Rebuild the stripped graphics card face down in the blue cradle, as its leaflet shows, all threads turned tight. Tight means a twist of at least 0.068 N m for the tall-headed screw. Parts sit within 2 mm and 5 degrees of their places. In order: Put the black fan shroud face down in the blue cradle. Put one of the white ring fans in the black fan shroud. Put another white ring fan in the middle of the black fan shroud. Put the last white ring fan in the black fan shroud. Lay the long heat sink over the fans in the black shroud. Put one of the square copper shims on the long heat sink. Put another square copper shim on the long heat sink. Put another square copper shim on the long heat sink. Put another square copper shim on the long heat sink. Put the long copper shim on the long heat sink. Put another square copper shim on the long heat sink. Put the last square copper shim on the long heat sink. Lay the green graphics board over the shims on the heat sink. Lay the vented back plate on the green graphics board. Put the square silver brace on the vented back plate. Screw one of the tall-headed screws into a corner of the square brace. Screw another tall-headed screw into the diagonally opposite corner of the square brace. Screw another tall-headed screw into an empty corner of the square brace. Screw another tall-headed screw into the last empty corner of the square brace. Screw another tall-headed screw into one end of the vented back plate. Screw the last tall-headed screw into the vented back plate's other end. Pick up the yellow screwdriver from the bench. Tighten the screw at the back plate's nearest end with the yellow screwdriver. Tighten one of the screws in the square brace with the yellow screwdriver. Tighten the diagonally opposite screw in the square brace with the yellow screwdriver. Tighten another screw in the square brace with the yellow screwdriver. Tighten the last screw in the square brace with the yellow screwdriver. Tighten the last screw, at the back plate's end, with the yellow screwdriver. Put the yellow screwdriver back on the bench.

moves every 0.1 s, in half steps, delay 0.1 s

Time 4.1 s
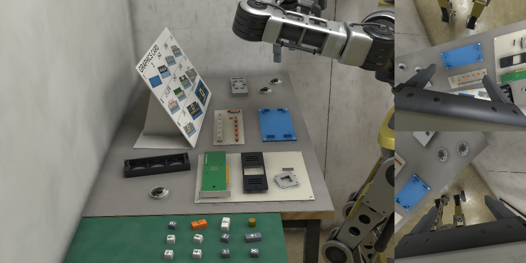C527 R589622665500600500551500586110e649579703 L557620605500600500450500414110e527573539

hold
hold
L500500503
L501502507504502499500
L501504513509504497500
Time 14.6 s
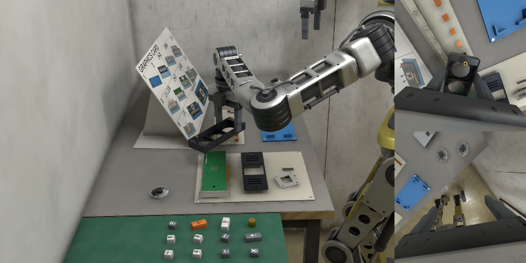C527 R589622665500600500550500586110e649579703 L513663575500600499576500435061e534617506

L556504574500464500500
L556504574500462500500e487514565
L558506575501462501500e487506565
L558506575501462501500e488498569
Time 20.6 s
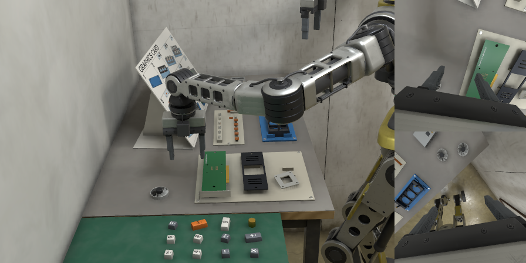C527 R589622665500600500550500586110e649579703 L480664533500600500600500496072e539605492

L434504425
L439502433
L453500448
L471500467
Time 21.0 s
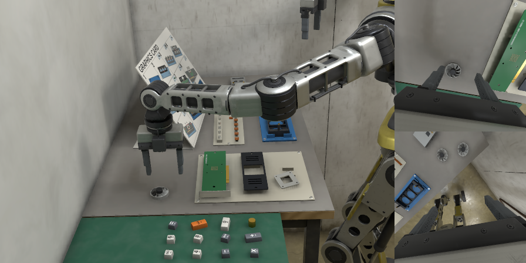C527 R589622665500600500551500586110e649579703 L466665517500600500600500496072e536606496

L485500484
L493502496
L497500500
hold
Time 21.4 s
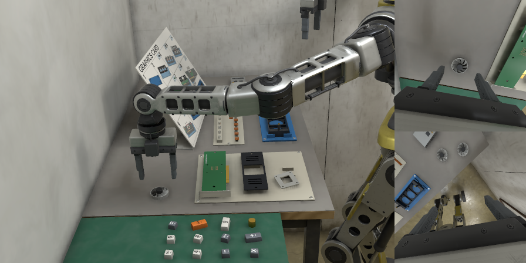C527 R589622665500600500551500586110e649579703 L463665514500600500600500496072e534606500

hold
hold
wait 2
L496502498500500500460
L493502496500500500460
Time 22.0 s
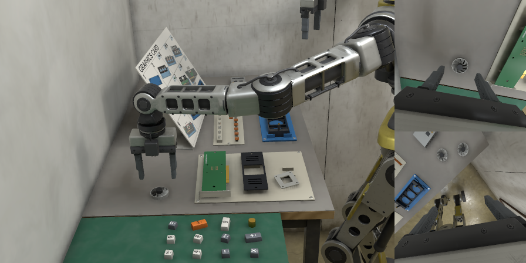C527 R589622665500600500550500586110e649579703 L463665514500600500600500496072e534606500

L494502497500500500470
hold
hold
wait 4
L501496501
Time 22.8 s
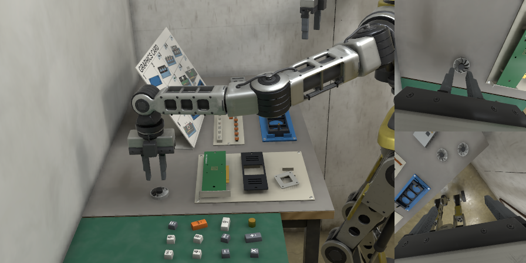C527 R589622665500600500550500586110e649579703 L462665513500600500600500496028e533606501

L501492504
L501492504
hold
hold
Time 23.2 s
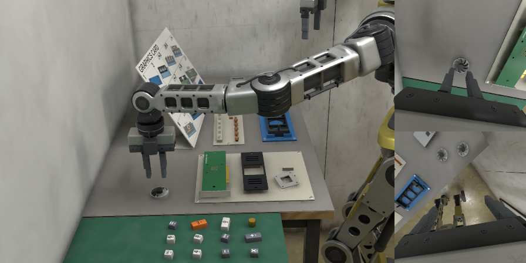C527 R589622665500600500551500586110e649579703 L463664514500600500600500496028e534605501

hold
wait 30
L501510499501500499500
L503524497
L503540500
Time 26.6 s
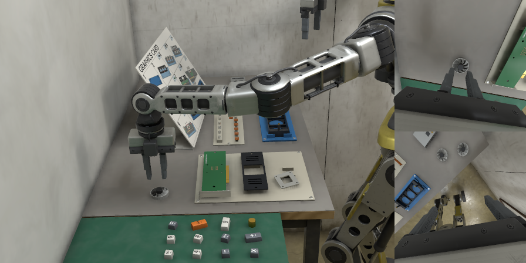C527 R589622665500600500551500586110e649579703 L463665513500600500600500496028e534606501

L501546501
L500540500
L500526500
L500512500
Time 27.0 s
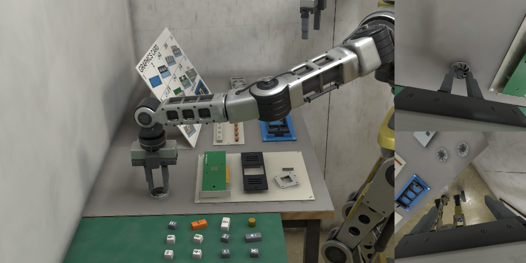C527 R589622665500600500550500586110e649579703 L463674513501600500600499496028e533609502

hold
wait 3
L500500500500500500472
hold
hold
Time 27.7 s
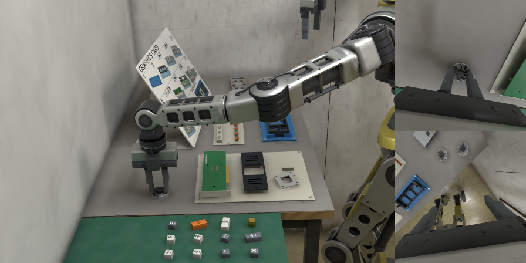C527 R589622665500600500551500586110e649579703 L463675513500600500600500496020e533609503

hold
L500490500
L501474501
L517464515
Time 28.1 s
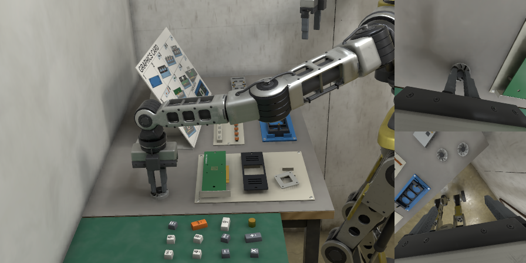C527 R589622665500600500550500586110e649579703 L463674513501600500600499496016e533609502

L542462538
L565468557
L578480567
L582490571
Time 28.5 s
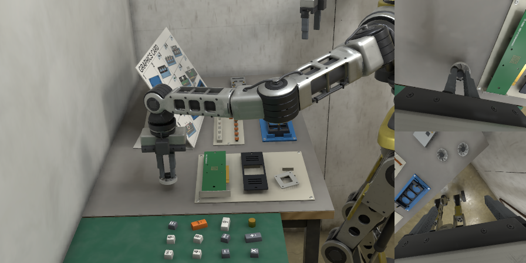C527 R589622665500600500551500586110e649579703 L471667521500600500600500496016e538606494

L583492573
L583490573
L583490573
L582492571
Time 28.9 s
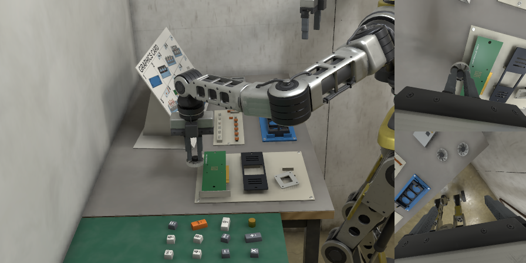C527 R589622665500600500551500586110e649579703 L489664536500600500600500496016e542605488

L582492574
L582492574
L580492573
L580492573e479510531
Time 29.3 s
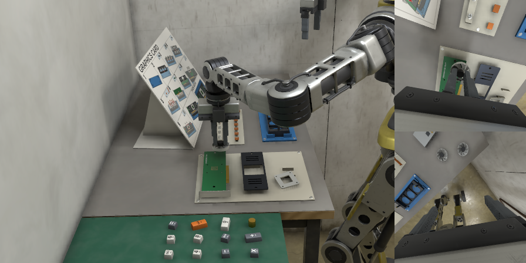C527 R589622665500600500551500586110e648579703 L507662552500600500600500496016e542606489

L580490573e475510540
L582490571
L582492571
L580494573
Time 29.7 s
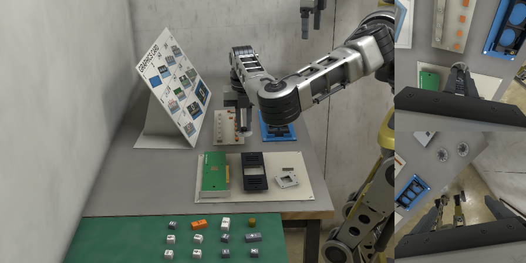C527 R589622665500600500550500586110e649579703 L525660568500600500600500496016e537609497

L580494573
L576500565
L566508558
L551512545
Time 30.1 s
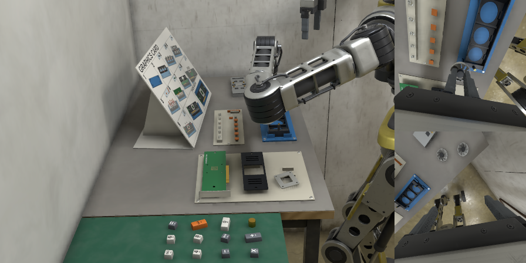C527 R589622665500600500551500586110e649579703 L542659583500600500600500496016e531615512

L535510531
L518508516
hold
L501500501
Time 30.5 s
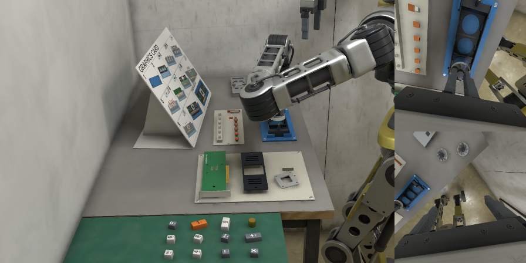C527 R589622665500600500550500586110e649579703 L550661590500600500600500496016e530618522

hold
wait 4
L500514500
L500528500
L500542500
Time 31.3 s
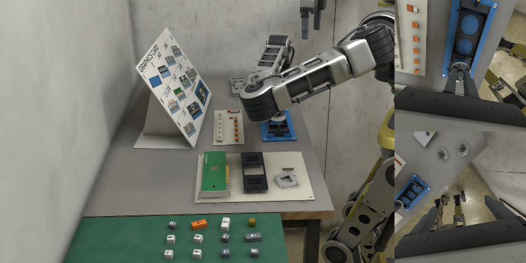C527 R589622665500600500551500586110e649579703 L551663591500600500600500496016e530619522

L500546500
L500538500
L500524500
L500512500
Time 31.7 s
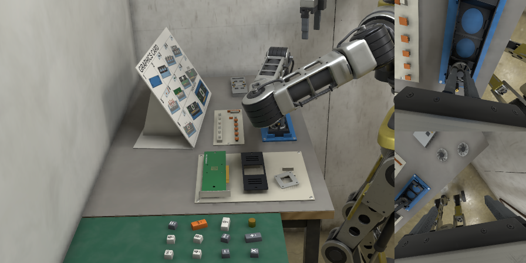C527 R589622665500600500551500586110e649579703 L551671591501600500600499496016e532623521

L500504500
hold
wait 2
R489512503500506500460 L500502500500500500510
R477526505500512500460 L500498500
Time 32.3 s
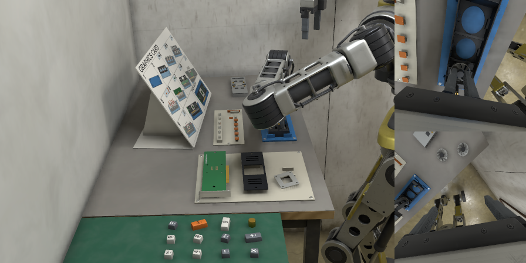C527 R589622665500600500551500586110e649579703 L551673591500600500600500496016e532623521

R459546512500522500460 L500486500
R444562514500530500460 L494468500
R435570515500534500469 L470454504
R432574515500536500500 L443450510
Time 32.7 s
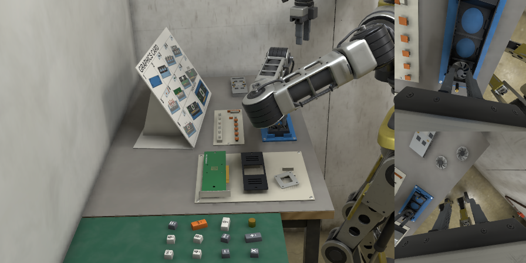C527 R581631667500600500563500577030e642582703 L550670590500600500600500496026e531622521

R432576515501538501500 L419458514
R432574518501538501500 L406470515
R432574518500536503500e448522483 L402476516
R432574515500536503500e444526479 L402478516
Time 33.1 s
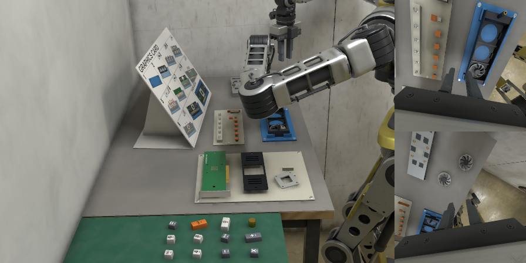C527 R566648670501600500582499557028e630588701 L534661593501600500600499496026e529616522

R439566514501532501500 L402478516
R449554513501526501500 L402476516
R464538509500520503500 L402476516
R477522505500512503500 L403478515
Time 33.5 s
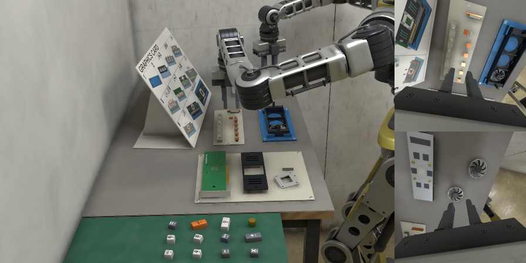C527 R553662673501600500593499536028e620594696 L512656597501600500600499496026e527611527

R491510503500506500500 L415480515
L429484512
R500500500 L450488509
L469492505
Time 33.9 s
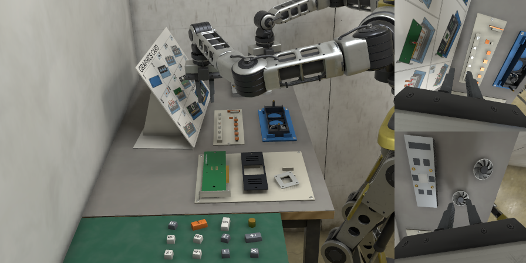C527 R550665674500600500595500530028e617596695 L496652599501600500600499496026e525607536

L486498502
L496500501
hold
hold
R501512499
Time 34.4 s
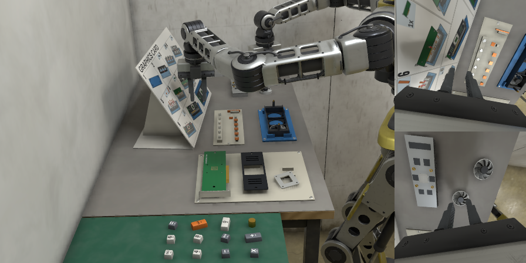C527 R550665674500600500595500531028e617596695 L490650600501600500600499496026e525605538

R502524496
R502530496
R502530496
R501526499
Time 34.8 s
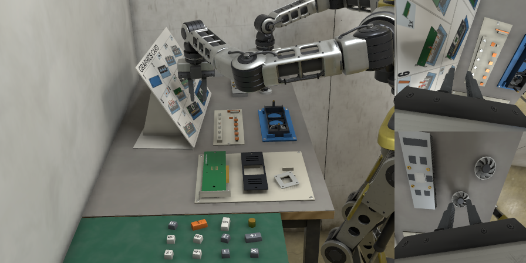C527 R550669674500600500595500531028e617598695 L490650600500600500600500496026e525605538

R500520500
R500516500
R500514500
R500508500
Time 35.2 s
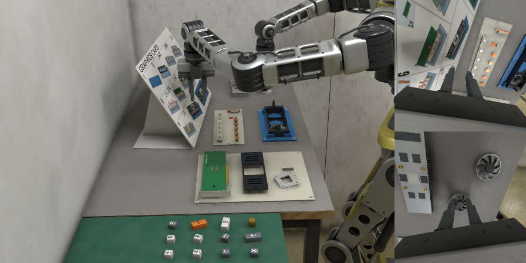C527 R550674673500600500595500531028e617600694 L490650600500600500600500496026e525605538

hold
hold
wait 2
R500500500500498500472
hold
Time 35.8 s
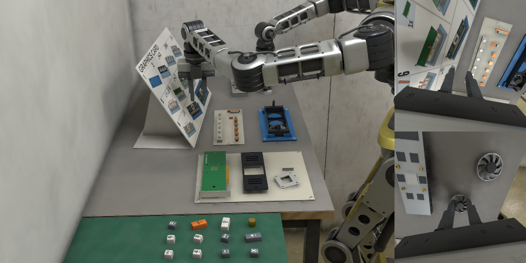C527 R550675673500600500595500531028e616600694 L490650600500600500600500496026e525605538

hold
hold
hold
hold
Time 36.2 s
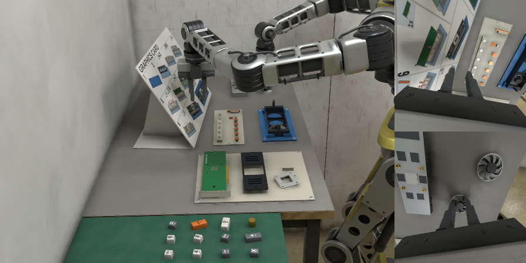C527 R550675673500600500595500531017e616600694 L490650600500600500600500496026e525605538

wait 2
R500492500
R500478500
R499460490
R499442473
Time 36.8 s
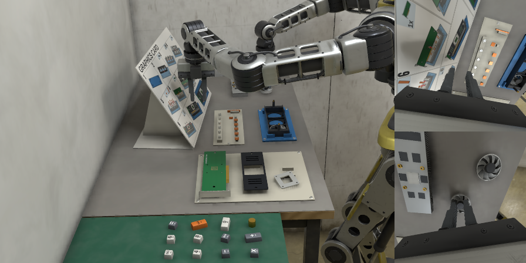C527 R550673673500600500595500531017e617599695 L490650600500600500600500496026e525605538

R501444446
R502466421
R501486405
R500490401
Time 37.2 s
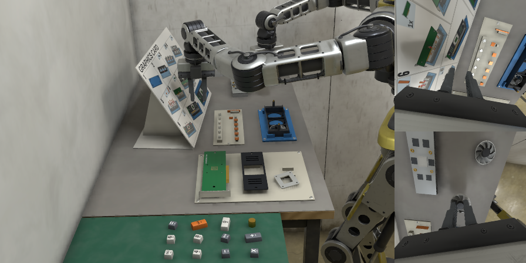C527 R551663662500600500595500531017e614595693 L490650600500600500600500496026e525605538

R501490400e456490468
R501492400
R501492400
R501490400
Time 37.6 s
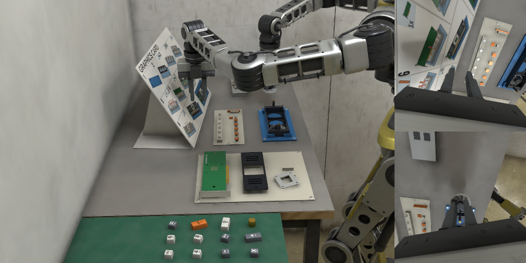C527 R551661640500600500595500531017e605593686 L490650600500600500600500496026e525605538

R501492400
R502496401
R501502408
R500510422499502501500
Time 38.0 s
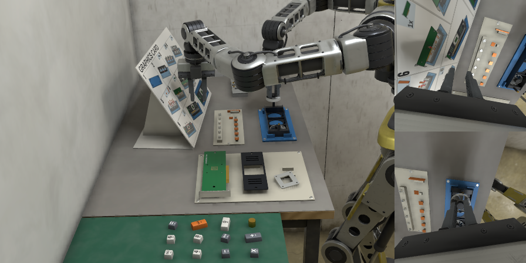C527 R551659618500600500595500531017e595593675 L490650600500600500600500496026e525605538

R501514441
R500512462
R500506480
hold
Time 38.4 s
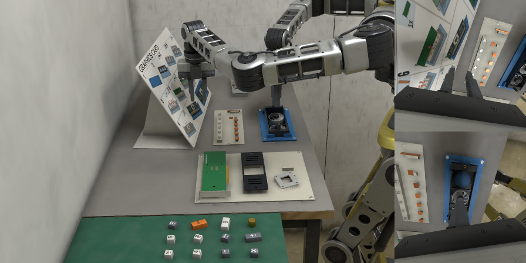C527 R551661605500600500595500530000e589595665 L490650600500600500600500496026e525605538

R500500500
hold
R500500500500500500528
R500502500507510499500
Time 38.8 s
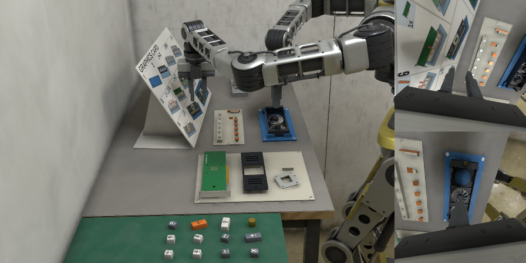C527 R551662604500600500595500531000e589595665 L490650600500600500600500496026e525605538

R501506501514524498500
R500508500517528498500
R499508501517526498500
R499508501514522498500
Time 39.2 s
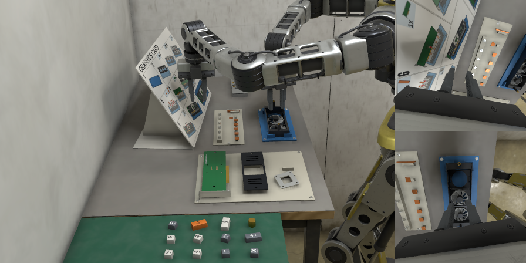C527 R551663604502600508598497517028e587595661 L490650600500600500600500496026e525605538

R500508500513518499500
R501508501510514499500
R500508500508512500500
R500508500507510502500
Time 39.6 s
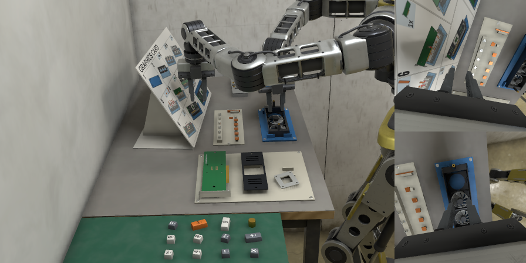C527 R551665605505598518600495501028e584595655 L490650600500600500600500496026e525605538

R500508500506508500500
R500508500
R500510500500502500500
R500516500501502501500
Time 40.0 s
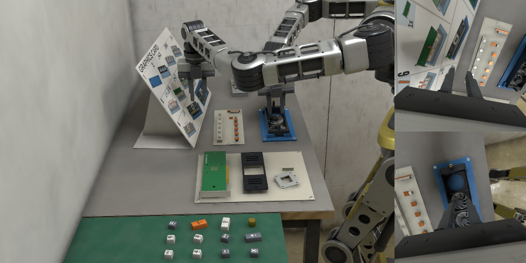C527 R551666604506598521600495496028e584595653 L490650600500600500600500496026e525605538

R500522500
R500524500
R500522500
R500514500
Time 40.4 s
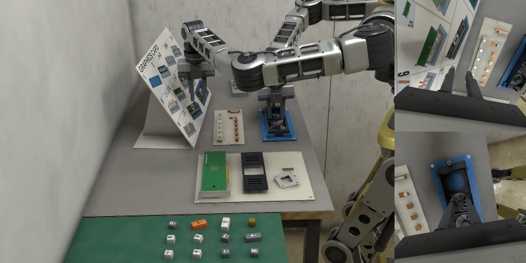C527 R551671605506597522600495495028e584598652 L490650600500600500600500496026e525605538

hold
hold
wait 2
R500500500500500500472
hold
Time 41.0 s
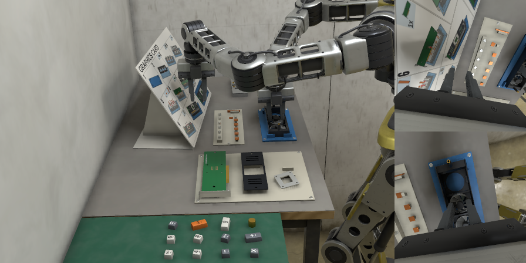C527 R551672605506597522600495495028e584599652 L490650600500600500600500496026e525605538

hold
hold
R500498500499500499500
R500492500496500501500
